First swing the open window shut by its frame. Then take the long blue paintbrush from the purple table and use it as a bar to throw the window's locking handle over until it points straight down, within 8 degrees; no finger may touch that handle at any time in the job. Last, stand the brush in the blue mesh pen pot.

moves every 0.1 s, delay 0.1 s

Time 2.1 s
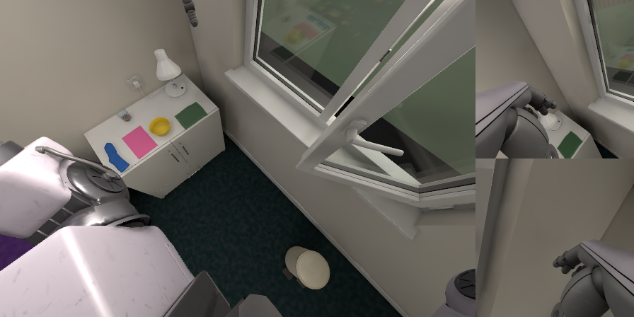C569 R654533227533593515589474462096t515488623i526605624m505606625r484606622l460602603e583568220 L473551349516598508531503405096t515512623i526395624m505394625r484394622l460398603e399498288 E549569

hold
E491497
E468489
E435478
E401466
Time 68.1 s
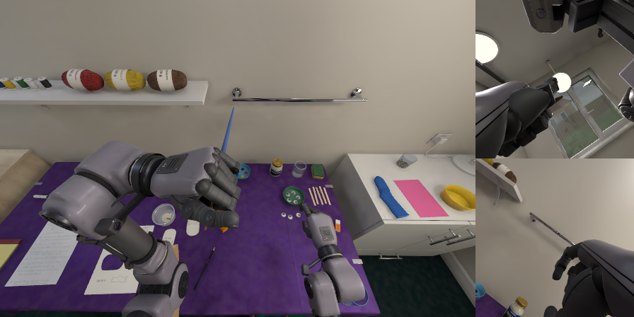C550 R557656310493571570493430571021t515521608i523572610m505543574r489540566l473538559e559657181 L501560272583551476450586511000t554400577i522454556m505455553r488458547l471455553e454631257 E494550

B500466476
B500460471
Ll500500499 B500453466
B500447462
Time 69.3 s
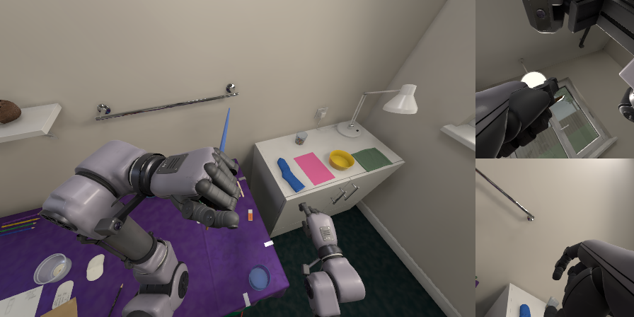C550 R557656310493571570493430571021t515521608i523572610m505543574r489540566l473538559e559657181 L501560272583551476450586511000t554400577i522454556m505455553r488458547l472456550e454631257 E494550

B498429448
B499432450
B499434452
B499437455
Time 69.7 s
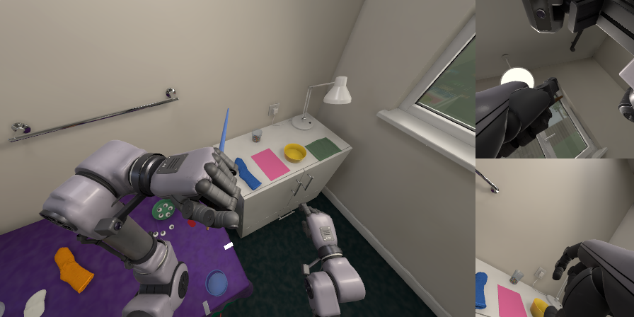C550 R557656310493571570493430571021t515521608i523572610m505543574r489540566l473538559e559657181 L501560272583551476450586511000t554400577i522454556m505455553r488458547l472457550e454631257 E494550

B499443459
B500449463
B500454467
B500460470
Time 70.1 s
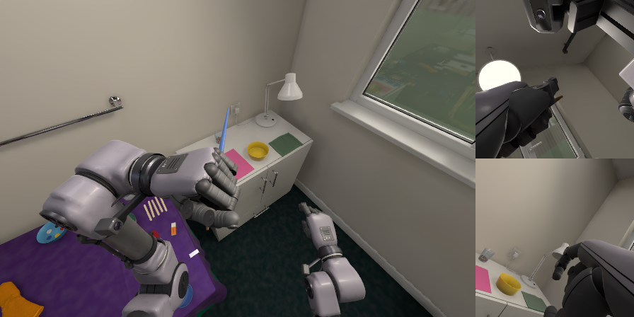C550 R557656310493571570492430571021t515521608i523572610m505543574r489540566l473538559e561657180 L501560272583551476450586511000t554400577i522454556m505455553r488458547l472457549e457631258 E494550

B500467476
B500475482
B500482487
B500490492
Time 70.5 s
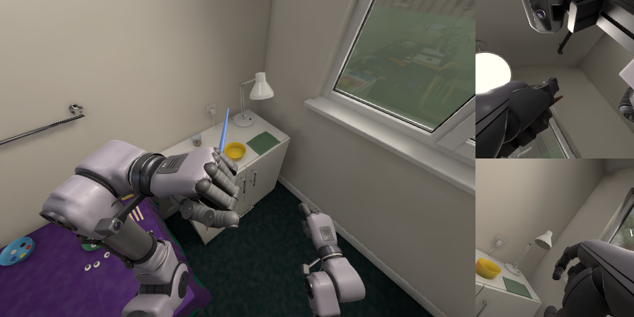C550 R557656310493571570493430571021t515521608i523572610m505543574r489540566l473538559e559657181 L501560272583551476450586511000t554400577i522454556m505455553r488458547l472457549e454631257 E494550

B501495496
B504496496
B509492491
B515485484
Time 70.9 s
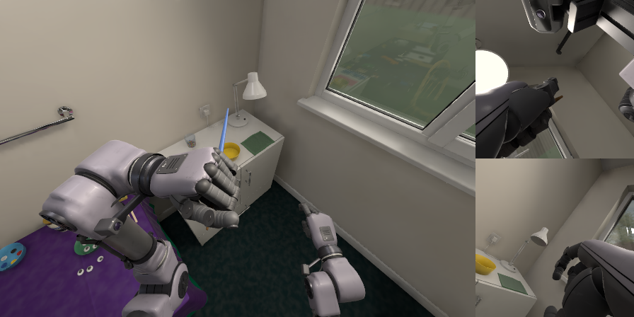C550 R557656310493571570493430571021t515521608i523572610m505543574r489540566l473538559e559657181 L501560272583551476450586511000t554400577i522454556m505455553r488458547l472457549e454631257 E494550

B520478478
B525473473
B529469467
B534464462
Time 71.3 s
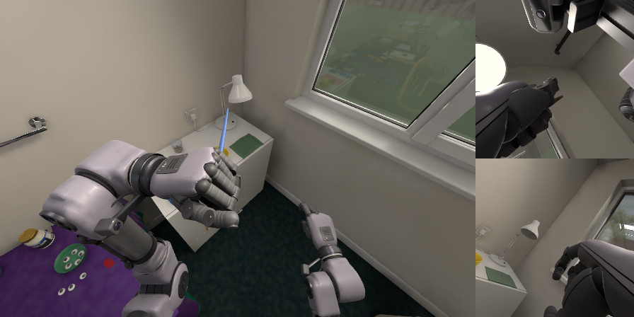C550 R557656310493571570493430571021t515521608i523572610m505543574r489540566l473538559e558657181 L501560272583551476450586511000t554400577i522454556m505455553r488458547l472457549e454631257 E494550

B537460459
B541455454
B542454452
B544451449
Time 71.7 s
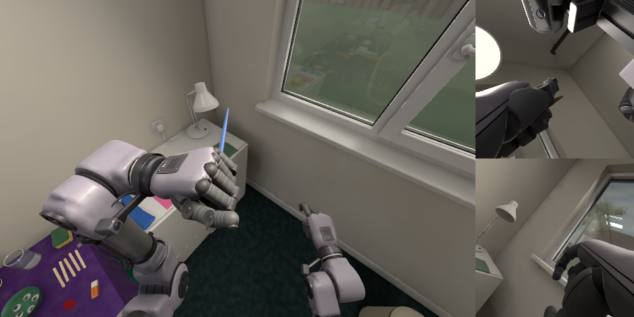C550 R557656310493571570493429571021t515521608i523572610m505543574r489540566l473538559e559657181 L501560272583551476450586511000t554400577i522454556m505455553r488458547l472457549e454631257 E494550

B546448447
B547448446
B548447445
B548447445
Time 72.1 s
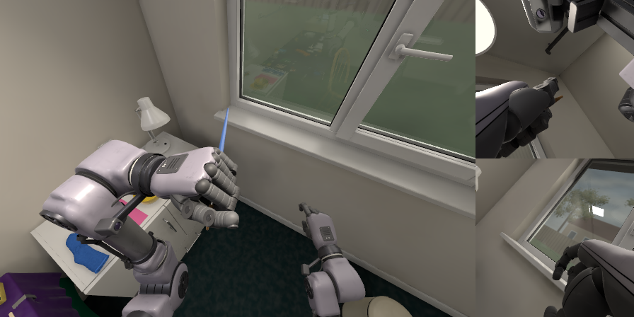C550 R557656310493571570493429571021t515521608i523572610m505543574r489540566l473538559e559657181 L501560272583551476450586511000t554400577i522454556m505455553r488458547l472457549e454631257 E494550

B548447446
B546448447
B544451449
B543452450
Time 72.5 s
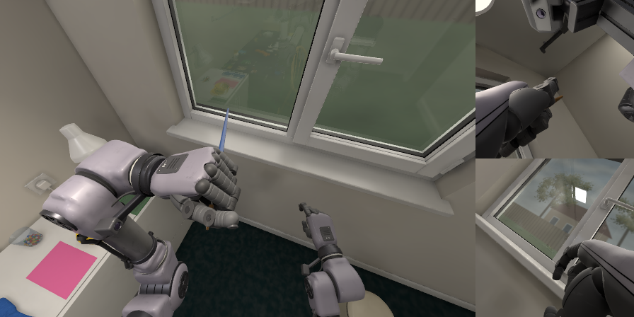C550 R557656310493571570493429570021t515521608i523572610m505543574r489540566l473538559e561657182 L501560272583551476450586511000t554400577i522454556m505455553r488458547l472457549e457631260 E494550

B540457455
B537460459
B533464462
B529468467
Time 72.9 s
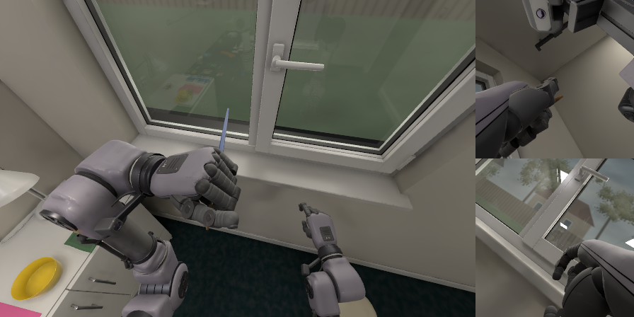C550 R557656310493571570493430571021t515521608i523572610m505543574r489540566l473538559e559657181 L501560272583551475450586511000t554400577i522454556m505455553r488458547l472457549e454631257 E494550

B525473472
B520479478
B515485483
B507491489
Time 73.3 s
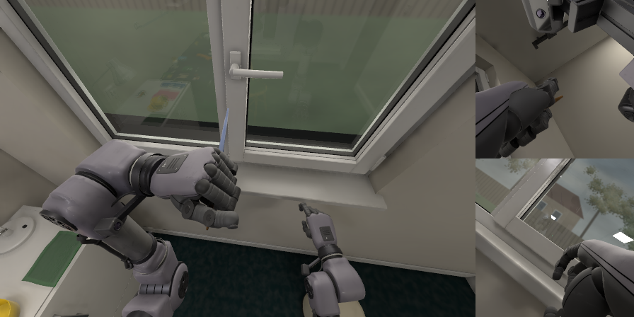C550 R557656310493571570493429571021t515521608i523572610m505543574r489540566l473538559e558657181 L501560272583551476450586511000t554400577i522454556m505455553r488458547l472457549e454631257 E494550

B501496495
hold
hold
hold
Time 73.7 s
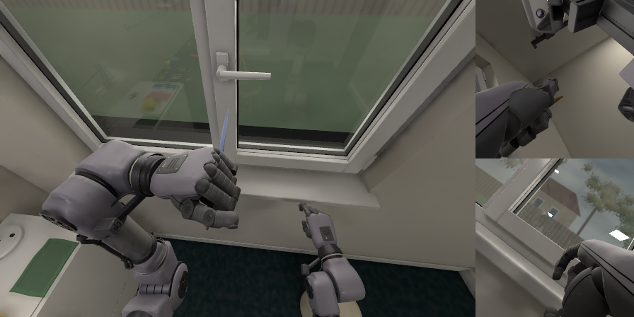C550 R557656310493571570493430571021t515521608i523572610m505543574r489540566l473538559e558657181 L501560272583551476450586511000t554400577i522454556m505455553r488458547l472457549e454631257 E494550

hold
hold
L505494510
L510487521499500499500
